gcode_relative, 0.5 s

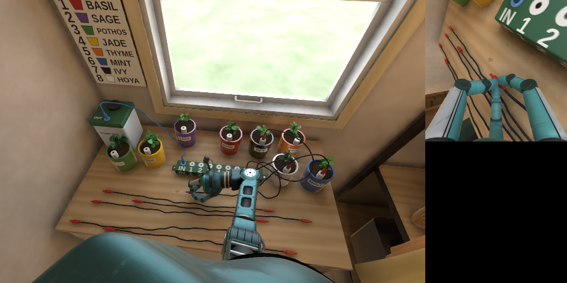R 305 345 38, -43 54 -72, 46 -56 -69, 2, tips 0 -5 145, 10 6 150, -10 6 150. Base. Head 41 52. Camera 87 51 813, 47 41 -78, 66 -75 0

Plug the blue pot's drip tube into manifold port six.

G91 G1 X36.1 Y-7.7 Z75.4 A3.7 B-25.2 C3.3 S24.8
